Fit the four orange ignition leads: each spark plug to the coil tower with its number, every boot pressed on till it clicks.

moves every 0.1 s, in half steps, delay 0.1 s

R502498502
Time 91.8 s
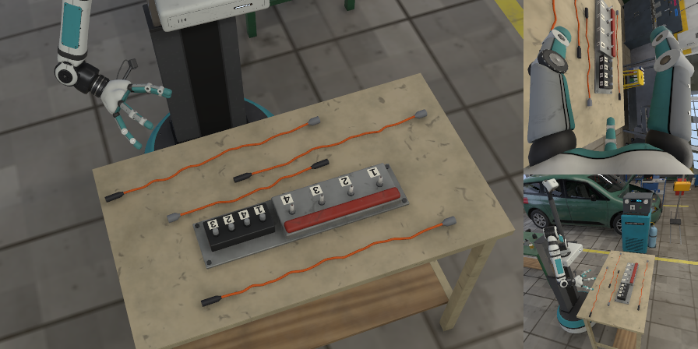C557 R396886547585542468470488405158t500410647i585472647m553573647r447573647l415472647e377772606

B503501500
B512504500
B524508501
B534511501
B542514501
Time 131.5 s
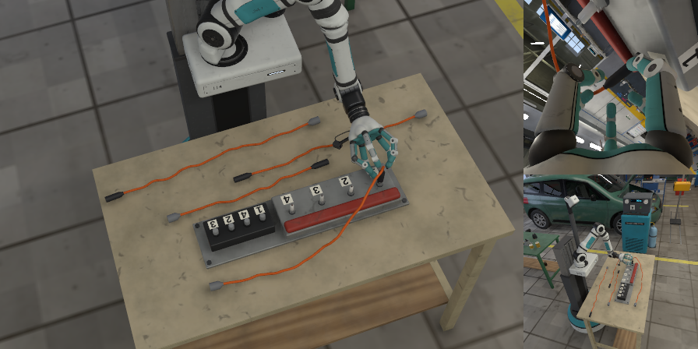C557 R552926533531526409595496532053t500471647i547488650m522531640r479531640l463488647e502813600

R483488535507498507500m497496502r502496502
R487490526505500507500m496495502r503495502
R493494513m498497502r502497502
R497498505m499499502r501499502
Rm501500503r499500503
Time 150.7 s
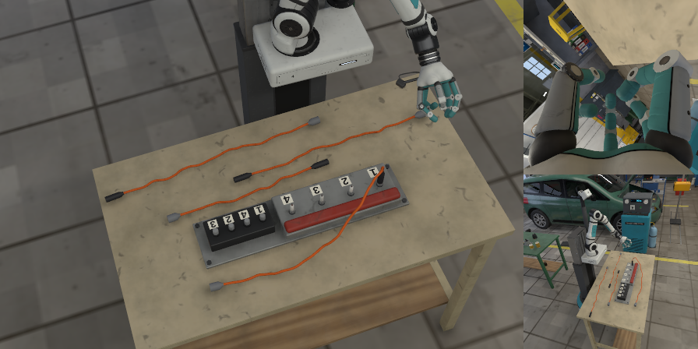C557 R598908560525562425595500532028t500472645i526492608m511515646r489515645l474491608e522789622

hold
hold
Ri498501501
Ri494502502
Ri494502502
Ri494502502
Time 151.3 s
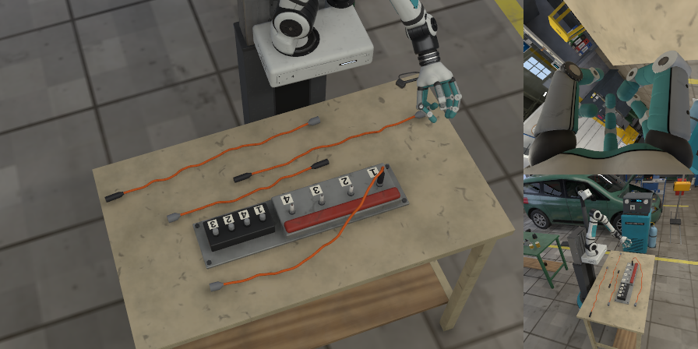C557 R598908560525562425595500532032t500469646i523493610m512516647r488516647l474491608e522789622

Ri494502502
Ri494502502
Ri494502501
Ri494502501
Ri494502501
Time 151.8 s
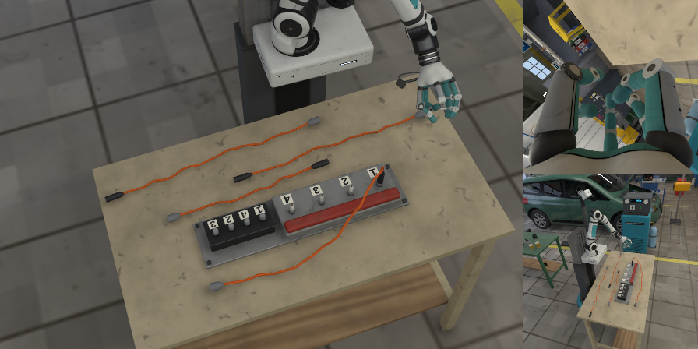C557 R598908560525562425595500532032t500469646i514496613m512516647r488516647l474491608e522789622

Ri494502501
Ri494502501
Ri494502500
Ri493502500
R496498499i493502500
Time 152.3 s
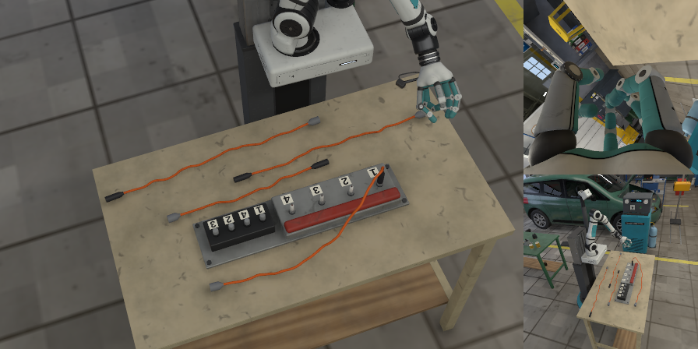C557 R598908560525562425595500532032t500469646i506498615m512516647r488516647l474491608e521789622

R489494496499506496500i493502500
R479490492496512491500i493502497
R468486488494520489500i493502495
R457482481493526484500i493502494
R446478475490534478500i493502494
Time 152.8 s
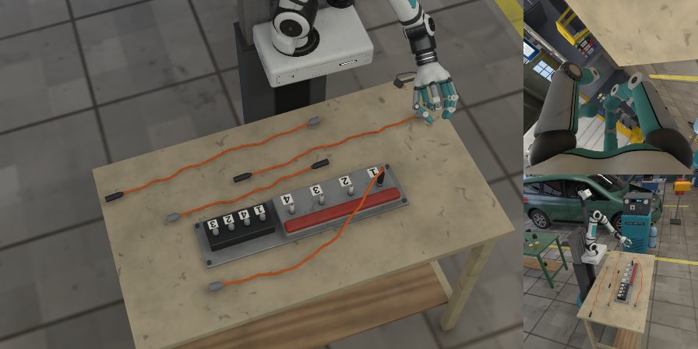C557 R593906558521558421598494521032t500469646i496501612m512516647r488516647l474491608e520788622

R437474469489540475500i494502493
R433472468487542473500i494502493
R431474468487544473500i494502493
R431474468487544473500i494502493
R431474468487542473500i495502493
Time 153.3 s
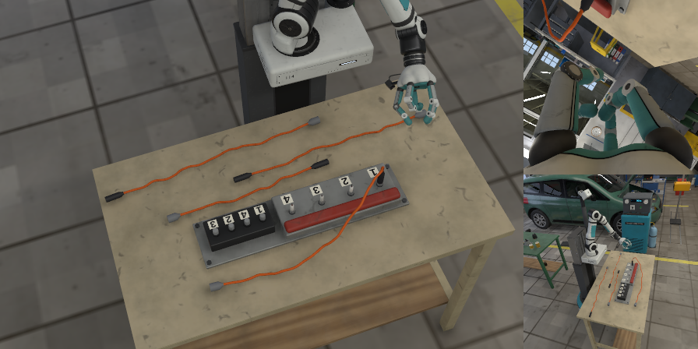C557 R576899549502546411595471487032t500469646i486504602m512516647r488516647l474491608e517788622

R430474470487542473500i495502492
R431474468487544475500
R431474468485544475500
R429474466485542473500
R429476466485542473500
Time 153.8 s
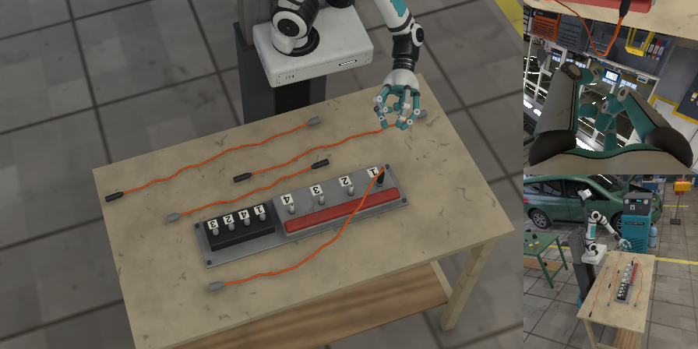C557 R557892541477537410574446459032t500469646i481506594m512516647r488516647l474491608e514787620

R429476466485542473500
R431478466485542475500
R431478466485542473500
R432480464485542473500
R430482464485542473500
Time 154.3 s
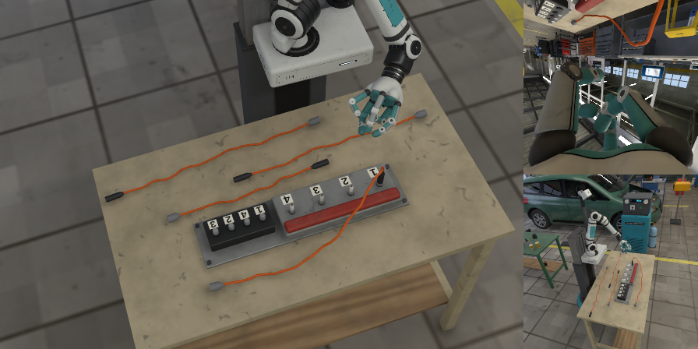C557 R538887531453535419538425446032t500469646i481506594m512516647r488516647l474491608e512787617

R432486462485542473500
R434490463485540475500
R434492461485540475500
R433494458485540473500
R433498456485542473500
